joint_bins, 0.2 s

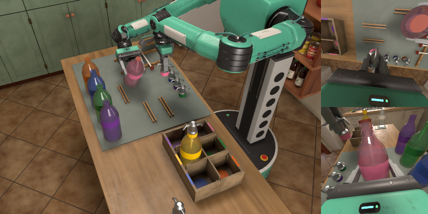R joints 43 35 -41 90 -74 66 -65, 633 -96 156, 3 91 -42, 100 0 8, 79. L joints 104 19 -101 101 -79 87 72, 533 23 232, -1 10 -100, -13 -99 -9, 27. Torso joints 701. Base. Camera 979 984 1055, -28 -64 -71, -91 42 -2

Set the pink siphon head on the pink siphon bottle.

112 121 141 123 154 129 107 160 128 128 128 128 128 128 128 39 128 128 128 128
